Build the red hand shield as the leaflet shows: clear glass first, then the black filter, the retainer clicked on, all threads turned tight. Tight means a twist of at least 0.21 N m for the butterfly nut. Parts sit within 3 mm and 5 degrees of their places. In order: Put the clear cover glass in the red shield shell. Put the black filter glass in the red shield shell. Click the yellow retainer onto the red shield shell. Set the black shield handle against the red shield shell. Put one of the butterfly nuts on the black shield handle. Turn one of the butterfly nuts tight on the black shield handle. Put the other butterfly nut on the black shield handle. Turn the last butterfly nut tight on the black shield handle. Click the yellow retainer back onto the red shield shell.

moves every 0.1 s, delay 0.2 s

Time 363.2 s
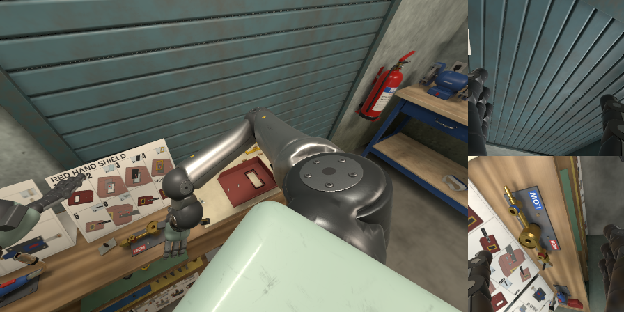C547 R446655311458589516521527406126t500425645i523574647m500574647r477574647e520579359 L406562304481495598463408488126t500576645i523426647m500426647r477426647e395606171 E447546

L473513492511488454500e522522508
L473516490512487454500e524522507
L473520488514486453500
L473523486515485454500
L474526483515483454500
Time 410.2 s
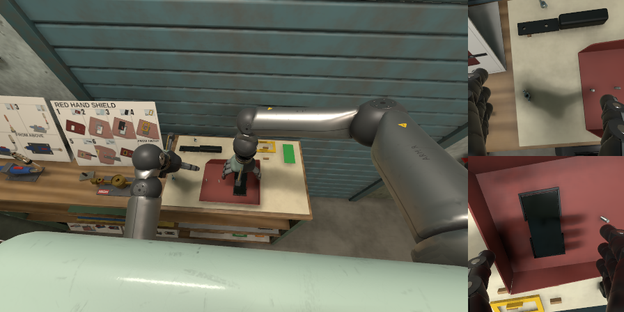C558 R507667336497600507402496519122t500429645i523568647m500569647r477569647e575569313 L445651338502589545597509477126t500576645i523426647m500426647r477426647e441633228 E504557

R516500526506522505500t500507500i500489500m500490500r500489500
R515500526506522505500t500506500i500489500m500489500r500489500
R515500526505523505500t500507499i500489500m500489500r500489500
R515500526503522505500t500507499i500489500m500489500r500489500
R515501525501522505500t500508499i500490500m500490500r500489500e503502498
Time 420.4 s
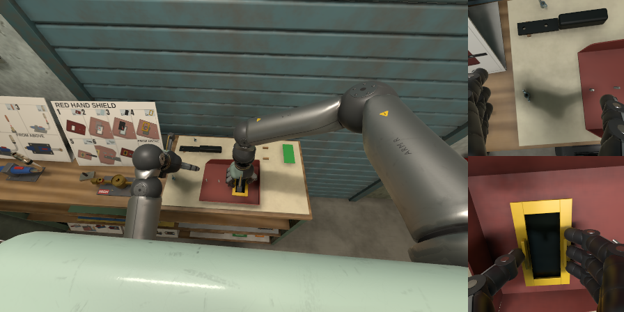C558 R505679333497600501400497506048t500465645i523530646m500531646r477530646e565562317 L445652338502589545597509477126t500576645i523426647m500426647r477426647e440633229 E504557

R502509498
R502511498
R502513498
R502514498
hold
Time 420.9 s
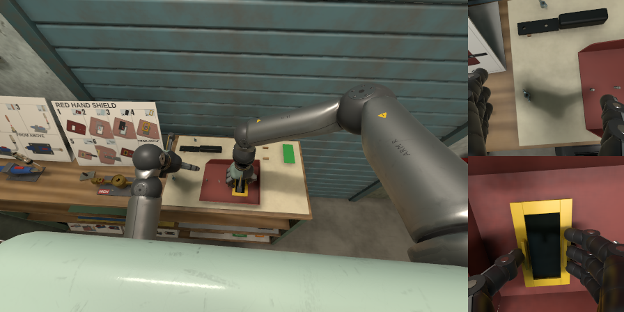C558 R505680333497600501400497506048t500466645i523529645m500531646r477531646e565562317 L445652338502589545597509477126t500576645i523426647m500426647r477426647e441633229 E504557

hold
R503510498
R503506498
R502504498
R502502498
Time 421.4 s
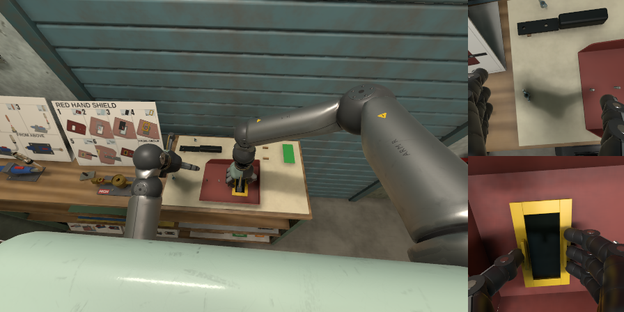C558 R505680334497600501400497506048t500466644i523529645m500531646r477531646e565563317 L445652339502589545597509477126t500576645i523426647m500426647r477426647e441633229 E504557

R502500498
R502499498
hold
hold
hold
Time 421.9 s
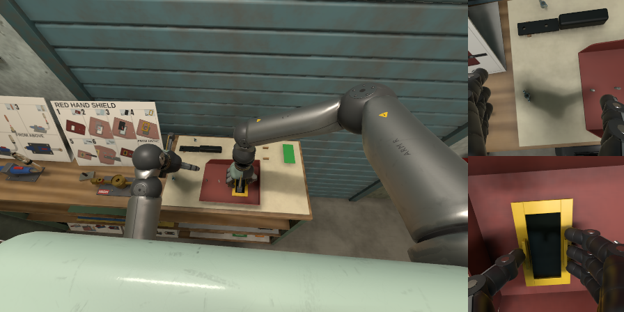C558 R505679332497600501400497506048t500466645i523530646m500532646r477531646e565562316 L445652338502589545597509477126t500576645i523426647m500426647r477426647e441633228 E504557

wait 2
Rt500505500i500498500m500497500r500498500
Rt500500499i500499500m500499500r500499500
Rt500499500i500501500m500501500r500501500
hold
Rt500499500i500502500m500501500r500501500
Rt500499500i500502500m500501500r500501500
Rt500497500i500504500m500503500r500503500
Ri500504500m500504500r500503500
Rt500498500i500504500m500502500
Ri500504500r500501500
Rt500498500i500507500m500502500r500502500
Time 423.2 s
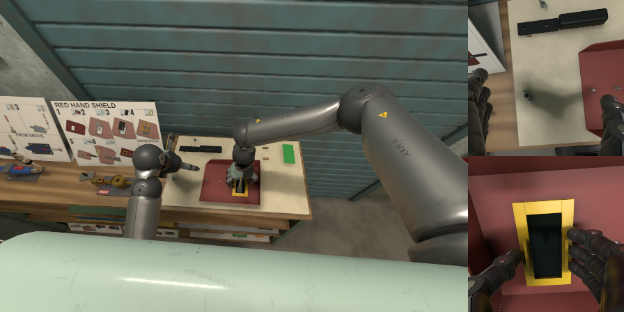C558 R506679332498600501400498506055t500463645i523533646m500535646r477535646e565562316 L445652338502589545597509477126t500576645i523426647m500426647r477426647e440633228 E504557

R500498499i500504500r500503500
R500494499t500498500
R500490499i500500501
R500486499
R500483499
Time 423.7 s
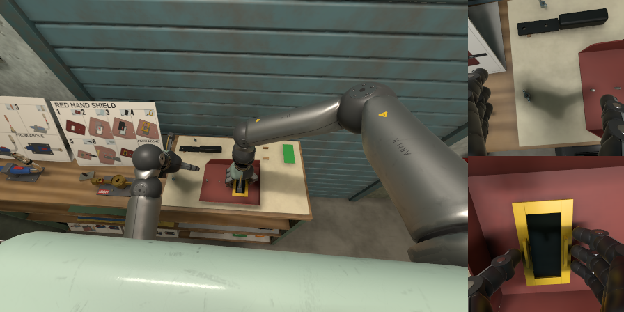C558 R505678332498600501400498506059t500461645i523539646m500538646r477538646e565561316 L445652338502589545597509477126t500576645i523426647m500426647r477426647e441633228 E504557

R501485500
R501492499
hold
hold
R500507500
